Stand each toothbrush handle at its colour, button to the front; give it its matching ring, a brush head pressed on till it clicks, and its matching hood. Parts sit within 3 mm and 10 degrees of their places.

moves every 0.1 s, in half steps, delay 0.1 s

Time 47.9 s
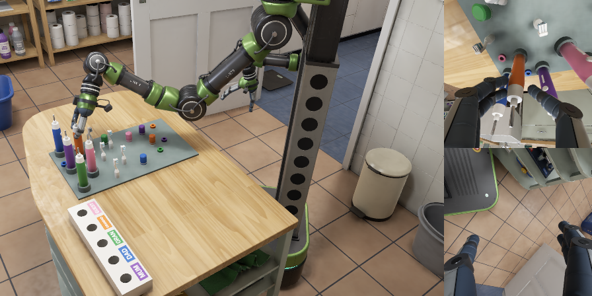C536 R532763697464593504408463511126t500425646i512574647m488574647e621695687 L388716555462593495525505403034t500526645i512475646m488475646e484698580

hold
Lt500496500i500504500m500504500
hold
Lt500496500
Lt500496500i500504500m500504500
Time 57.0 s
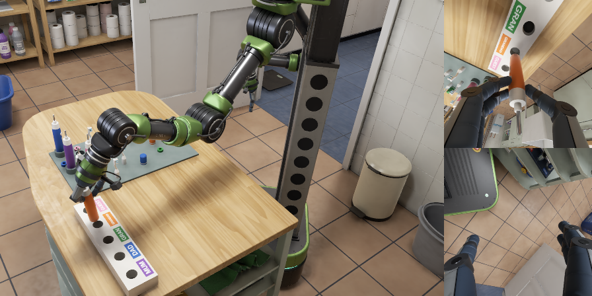C536 R532763697464593504408463511126t500425646i512574647m488574647e621695687 L420704464472593523453507412018t500518644i512482647m488483646e496683528

L505496507496500501500
L509498511492500503500
L514498518483500504500i500515494m500514494
L517500522479498505500
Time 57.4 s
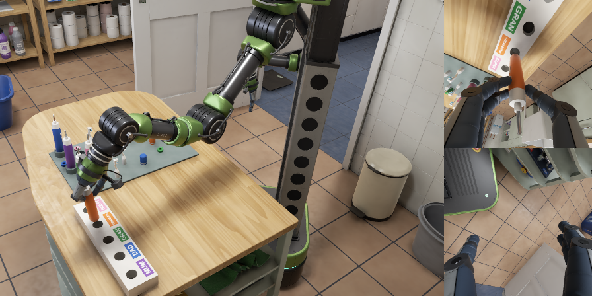C536 R532763697464593504408463511126t500425646i512574647m488574647e621695687 L421704465471594519453503412018t500518644i512482647m488483646e497686530

L517500524479498505500
L515502520483500504500
L510500513490500503500
L505502507
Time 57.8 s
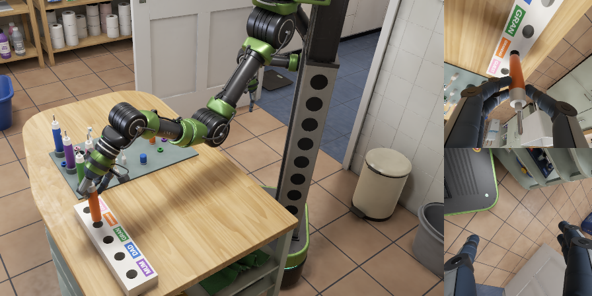C536 R532763697464593504408463511126t500425646i512574647m488574647e621695687 L423705469468594508453492412018t500518645i512482647m488484646e500693536

hold
hold
hold
hold
L504496503
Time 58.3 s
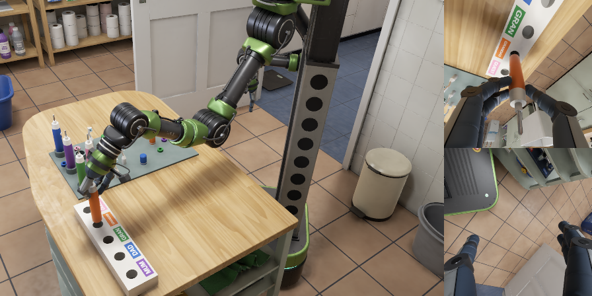C536 R532763697464593504408463511126t500425646i512574647m488574647e621695687 L423705469468594508453492412018t500518645i512482647m488484646e500694536

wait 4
L502498502498500500500
L501498504496500499500
L501500504494502499500
L503502504
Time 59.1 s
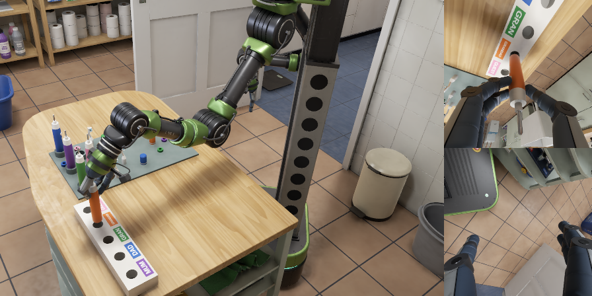C536 R532763697464593504408463511126t500425646i512574647m488574647e621695687 L423705469468595507453491412018t500518645i512482647m488484646e501694537

L504506503
L504510503
L502512502
L502512502
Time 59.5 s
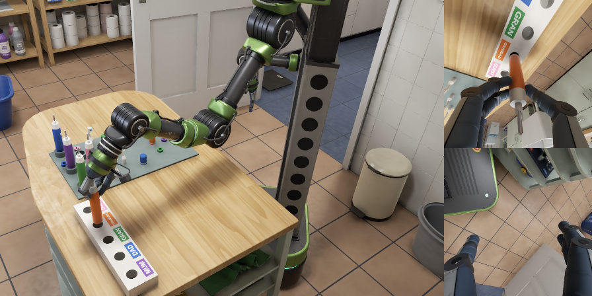C536 R532763697464593504408463511126t500425646i512574647m488574647e621695687 L423707469469595506452490413018t500518645i512482647m488484646e501695538

L502512502
L502512502
L502512500
L502512500
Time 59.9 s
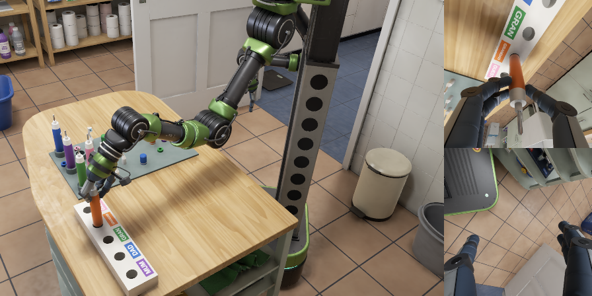C536 R532763697464593504408463511126t500425646i512574647m488574647e621695687 L423710469469595506452490413018t500518645i512482647m488484646e502696538

L504512501
L504512503
L502510502
L502510502
